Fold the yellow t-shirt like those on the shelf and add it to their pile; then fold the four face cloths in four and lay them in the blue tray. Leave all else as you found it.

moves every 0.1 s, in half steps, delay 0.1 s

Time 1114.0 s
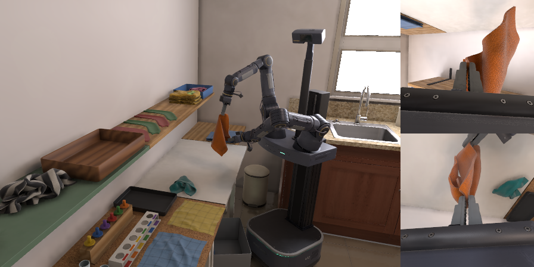C519 R536636733477597497512499401004e610553776 L551679728440545566426500432003e608607632

R482500519501468506500 L524478464478516479500
R486502519501468506500 L519478464479516481500
R500506522499468507500 L504474459477516482500
R518508527495470509500 L487474455475516482500
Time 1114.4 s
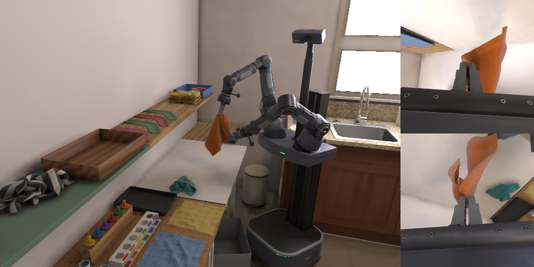C519 R533637736475596492531500405004e610555782 L554675721452561564420500440003e616590634

R529510531495468509500e498548618 L480472452474516485500
R530512531495468509500e499556614 L478472453476514484500
R530512529496468510500e505556598 L479472450476514484500
R526510526496470510500e512554584 L481472450476516484500
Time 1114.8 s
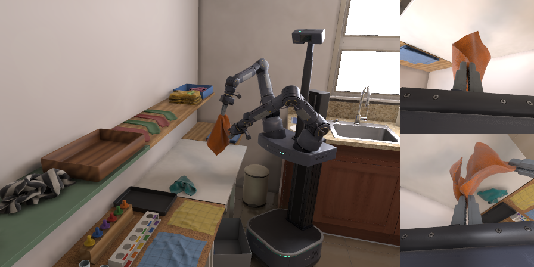C519 R539640742471594482551499414004e611565805 L549669712466576556415500448003e620582638

R519514518495470509500e508550569 L489472459474516485500
R508518508492470508500 L500474474475516487500
R501520502491468510500 L504472479473516488500
R501520502491468510500 L506470478473516488500
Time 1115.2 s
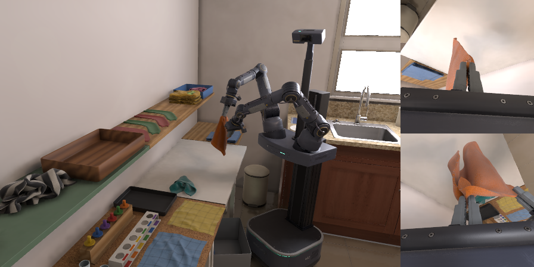C519 R540644745470591471568499427004e611575817 L547664705480587544409500458003e621578644

R503520501491470510500 L506470478473516488500
R503520501491470508500 L506470478474514489500
R503522497489468509500 L505472481472514490500
R502524495488470507500 L505472487471516493500
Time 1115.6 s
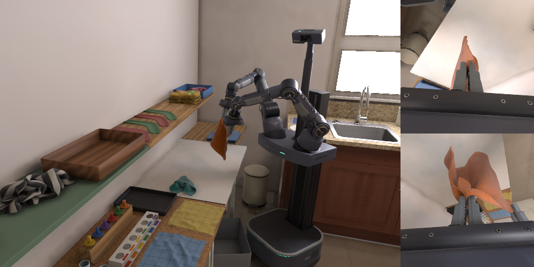C519 R540648745472586458583499444004e610585826 L548658701490595528405500468003e620576651

R503528492486468508500e478576544 L503472488471516493500
R503528492486468508500e476582541 L503472488473516492500
R504526494488470507500e478580535 L503474486473514492500
R504526494487470505500 L503474488471514493500
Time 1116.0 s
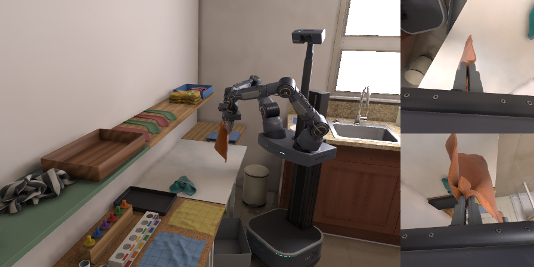C519 R540654743478580444593499463004e605600834 L548653699498600510402500479003e618575660

R504528490484470504500 L504474490474510496500
R503530488484470504500 L503476492479504496500
R504530485486470504500 L501476493483500496500
R504530485486468502500 L501476493483500496500
